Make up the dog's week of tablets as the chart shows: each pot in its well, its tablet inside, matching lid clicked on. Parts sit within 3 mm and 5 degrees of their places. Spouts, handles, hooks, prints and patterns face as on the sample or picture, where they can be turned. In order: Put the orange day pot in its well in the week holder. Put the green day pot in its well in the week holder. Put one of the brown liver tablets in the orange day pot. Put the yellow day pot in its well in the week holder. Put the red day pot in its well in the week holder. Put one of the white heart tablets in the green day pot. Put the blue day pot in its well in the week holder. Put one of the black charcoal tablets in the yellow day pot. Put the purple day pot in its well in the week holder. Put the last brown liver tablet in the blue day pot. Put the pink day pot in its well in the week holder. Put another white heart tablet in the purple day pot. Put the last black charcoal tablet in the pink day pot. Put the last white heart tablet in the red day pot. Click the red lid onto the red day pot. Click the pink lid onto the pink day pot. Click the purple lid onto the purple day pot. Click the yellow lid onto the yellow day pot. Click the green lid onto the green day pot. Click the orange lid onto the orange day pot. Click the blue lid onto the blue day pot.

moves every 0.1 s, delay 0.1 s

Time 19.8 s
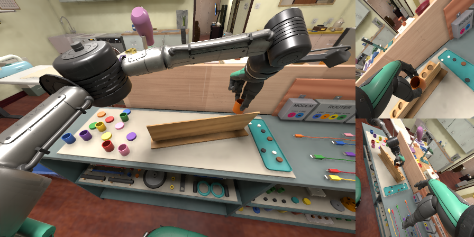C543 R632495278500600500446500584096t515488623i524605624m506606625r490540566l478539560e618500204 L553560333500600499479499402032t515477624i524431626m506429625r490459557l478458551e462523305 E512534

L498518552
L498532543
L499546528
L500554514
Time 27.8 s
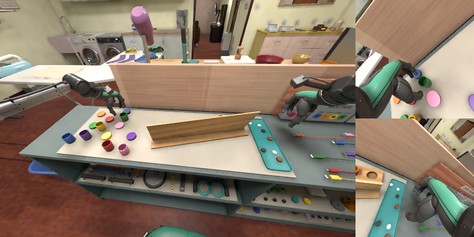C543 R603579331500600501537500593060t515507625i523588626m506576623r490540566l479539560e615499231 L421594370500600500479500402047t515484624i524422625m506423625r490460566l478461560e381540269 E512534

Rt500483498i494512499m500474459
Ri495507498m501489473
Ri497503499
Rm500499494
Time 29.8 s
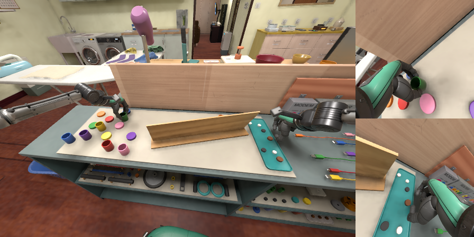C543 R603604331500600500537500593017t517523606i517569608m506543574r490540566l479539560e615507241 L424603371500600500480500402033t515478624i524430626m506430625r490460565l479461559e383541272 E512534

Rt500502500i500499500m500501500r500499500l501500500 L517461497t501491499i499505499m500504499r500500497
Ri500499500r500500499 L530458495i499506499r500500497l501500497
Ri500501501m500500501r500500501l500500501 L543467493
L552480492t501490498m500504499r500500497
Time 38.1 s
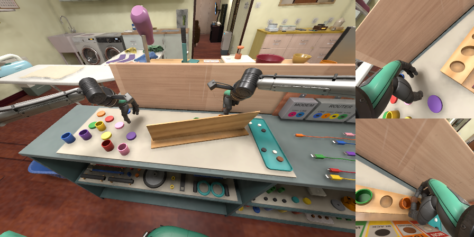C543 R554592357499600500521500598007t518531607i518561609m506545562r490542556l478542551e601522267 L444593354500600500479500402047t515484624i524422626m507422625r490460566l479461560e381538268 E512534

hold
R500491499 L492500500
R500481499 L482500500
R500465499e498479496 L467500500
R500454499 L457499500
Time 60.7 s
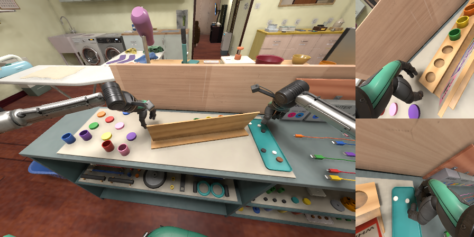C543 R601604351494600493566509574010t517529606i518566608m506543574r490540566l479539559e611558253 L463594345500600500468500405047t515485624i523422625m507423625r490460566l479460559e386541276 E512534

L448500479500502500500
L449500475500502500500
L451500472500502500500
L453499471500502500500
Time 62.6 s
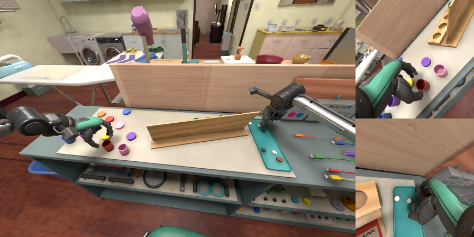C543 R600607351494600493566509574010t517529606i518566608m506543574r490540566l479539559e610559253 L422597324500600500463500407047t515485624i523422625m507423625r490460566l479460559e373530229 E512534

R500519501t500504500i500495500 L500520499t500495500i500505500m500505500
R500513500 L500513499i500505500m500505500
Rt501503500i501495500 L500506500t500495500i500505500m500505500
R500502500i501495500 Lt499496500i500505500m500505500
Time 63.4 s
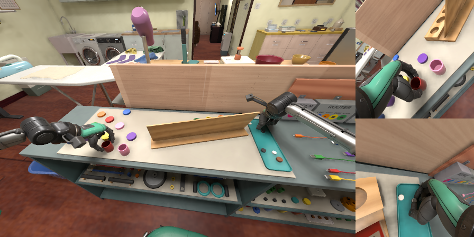C543 R600615352494600494566509574004t517532606i518559608m506543574r490540566l479539559e609561253 L422605324500600500463500407034t515480625i524432626m506430626r490460566l479460559e373530232 E512534

Rt500503499i500498499 Lt501487497i500503498m500506498r500500497l500500497
R500498500t500504498i501496498m500500497r500500497 Lt501490498i500503499m500504498
R499491500t500504498i501495498m500500497r500500497l501501498 Li499505499m500506498r500500497
R498482500t500505498i501494498m500500497l501501498 Lr500500497l501499498
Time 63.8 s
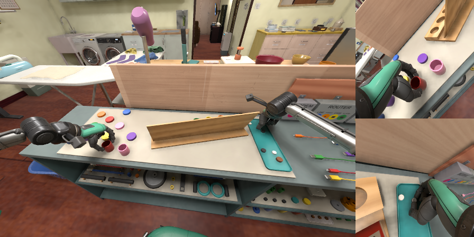C543 R600614352494600493566509574003t518533606i518559608m506543571r490540563l479539556e609561253 L422605324500600500463500407032t515477624i524431625m507430625r490460563l479460557e373530231 E512534

R492468502t500506497i501493497m500500497r500500497l501501498 Lt500491498l501499498
R485458505500499500500m500500497r500500497l500500498 Lr500500497l501499498
R478452507500498500500 Lt501490498r500500497l500500498
R474453508500497500500m500500497r499501497l500500498 Lt501489498l500500498
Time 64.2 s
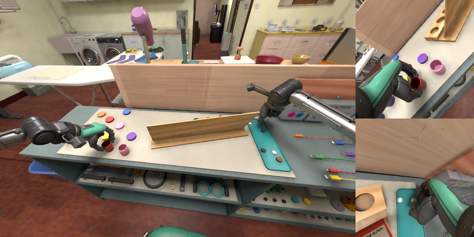C543 R596601353494600494566508575003t518533606i518559608m506544567r491540559l479540554e609558255 L422605324500600500463500407032t515478624i524431625m507431625r490460560l479459554e373530232 E512534

R467459510500496500500e488484520 Lr500499498l500500498
R459467513499495500500 Li500505499r500499498l500499498
R453480515499493500500m500501498r500501499l500501499
R448492516500492500500 Lr499499499
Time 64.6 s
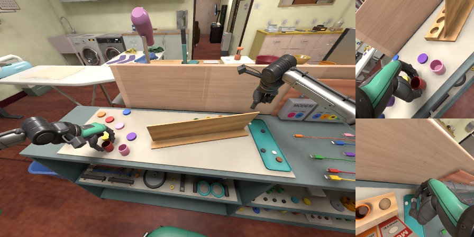C543 R581586358495600493561509579003t518533606i518559608m506544564r490541557l479540552e604552263 L422605324500600500463500407032t515478624i524432625m507431625r490459557l479459552e373530232 E512534

R446499513500491500500 Lt501488498
R446500509500491500500r500501499l500501499 Lr500498499
R446501503500489500500e480499514 Li499506499m499506498
R445501497500486500500
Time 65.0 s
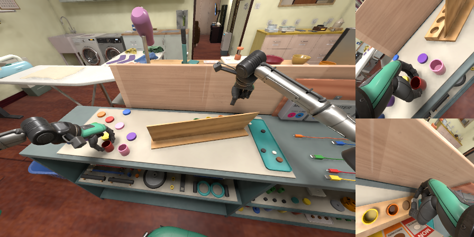C543 R560585362496600492551509586003t518533606i518559608m506545563r490542556l478542551e594552272 L422605324500600500463500407032t515478624i524431625m507431625r490458556l478458551e373530232 E512534

R445502490501484501500 Lt501488498
R447503486501483501500
R451510485500482500500
R455516486499482500500
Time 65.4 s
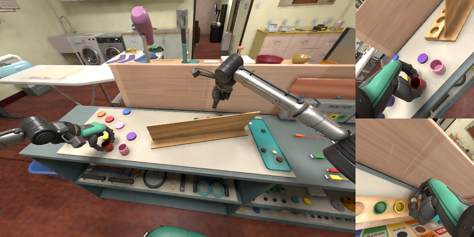C543 R538586358498600492530508595003t518533606i518559608m506545563r490542556l478542551e588553275 L422604324500600500463500407031t515478624i524432625m506431625r490458556l478458551e373530231 E512534

R463523488500483500500
R471525491500485501500e496510499
R481520494500489501500
R489513496500493501500
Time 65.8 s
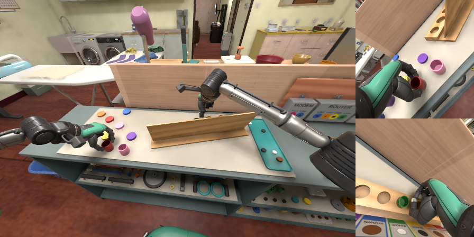C543 R524595354500600491508509599003t518533606i518559608m506545563r490542556l478542551e584557275 L422604324500600500463500407031t515478624i524432625m506431625r490458556l478458551e373530231 E512534

R495506498
hold
R500500500
hold
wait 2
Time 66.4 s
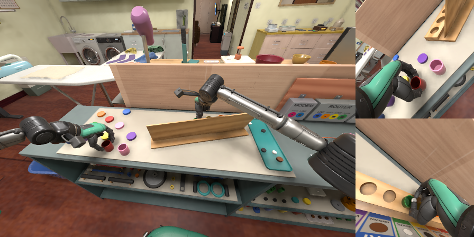C543 R522597353499600491504509600003t518533606i518559608m506545563r490542556l478542551e584559275 L422604324500600500463500407031t515478624i524432625m506431625r490458556l478458551e373530231 E512534

hold
R500503500
R500508501
R500511501
R500511501
R500508500
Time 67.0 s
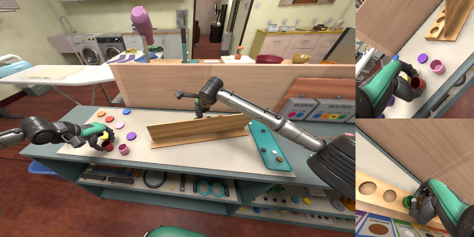C543 R522600353499600491504509600003t518533606i518559608m506545563r490542556l478542551e584560275 L422604324500600500463500407031t515478624i524432625m506431625r490458556l478458551e373530231 E512534

R500505500t500505498i501495498
R500502500t500502499i500498499
Rt500499500i500501500
Rt500498500
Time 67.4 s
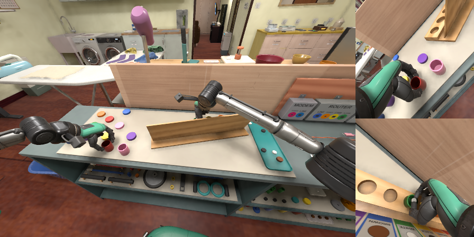C543 R522602354499600491504509600003t518533606i518559608m506545563r490542556l478542551e583561274 L422604324500600500463500407031t515478624i524432625m506431625r490458556l478458551e373530231 E512534

Rt500497500i500502500
Rt500497500i499504500m500500501r500500501
Rt500496500i499506500m500499505r500498503l500499501
Rt500498500m500500506r500498506l501498505
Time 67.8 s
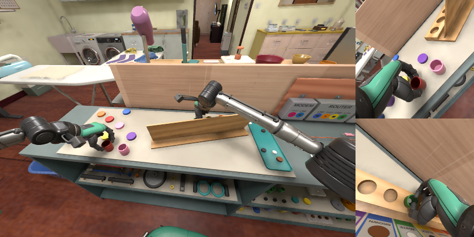C543 R522602354499600491504509600007t517530606i518561608m506545563r490542556l478542551e583561274 L422604324500600500463500407031t515478624i524432625m506431625r490458556l478458551e373530231 E512534

Rm500500506r500499504l500498504
Rm500500506r500500503l501499506
Rm500499505r500500502 L500498499
Ri500500499l501499504 L501491500
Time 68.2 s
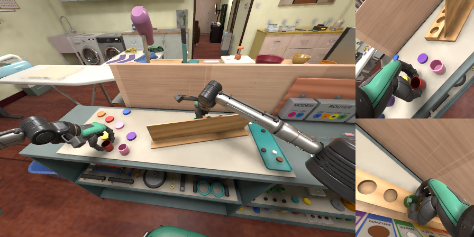C543 R522602354499600491504509600011t517528606i517566608m506544570r490541561l478540555e583561274 L422604324500600500463500407031t515478624i524432625m506431625r490458556l478458551e373530231 E512534

Rm500500502r500500502l500500502 L503481502
Rr500500502 L510467505500501500500
Rr500500502l500500501 L519458509500502500500
Rr500500502 L531459514499503500500t502487497i498507498m501506499r499499500
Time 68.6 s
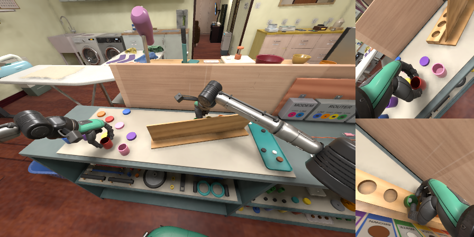C543 R522602354499600491504509600011t518528606i517566608m506543574r490540564l479539559e583561274 L423597324500600500462500407031t515478624i524432625m506431625r490458556l478458551e373530231 E512534

R500498500 L540468518499503500500
R501491500 L547482522500503500500
R503481499500499500500 L551494523500503500500
R509467497500497500500 L553500523500503499500
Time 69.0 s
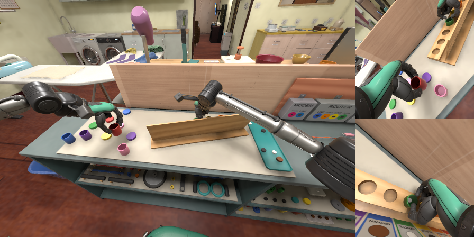C543 R522601353499600491504509600011t518528606i517566607m506543574r490540566l479539560e583560275 L438584331499600500458500409032t516478624i523432625m507431626r490457556l478458551e373533244 E512534

R516456494501494500500 L553501523
R521448492501492500500e521478495 L553501524501502500500e523510555
R525448491501492500500e522477494 L553501524501503500500e528507553
R532454489501492500500 L553500524501503500500
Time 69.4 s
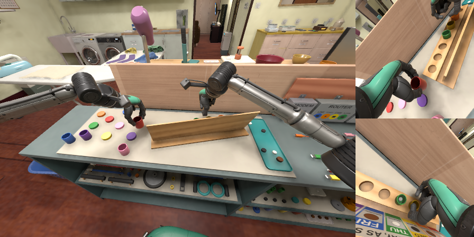C543 R527585352500600492497508600011t517528606i517566607m506543574r490540566l479539560e589555274 L459585340500600499455499410032t516478624i523432625m507431626r490457556l478458551e381538267 E512534

R540464486500492500500 L553502522500503500500
R547477483501492500500 L554501522
R552488481501491501500 L554500520501502500500
R555497480501492501500 L554500517501503500500
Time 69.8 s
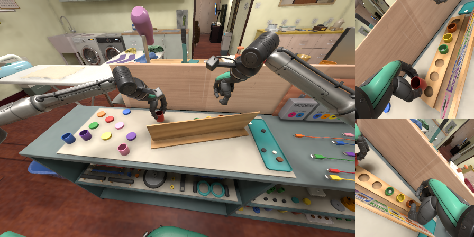C543 R542570346501600494486506599011t517528606i517566607m506543574r490540566l479539560e601549267 L481585350500600499452499412032t516478624i523432625m507431626r490457556l478458551e395541287 E512534

R555499481500492500500 L555500514501503500500e544501530
R554500481500492500500 L556500510501503500500
R554500481500492500500e527495459 L557499507
R555501480501493500500 L557500504501502500500
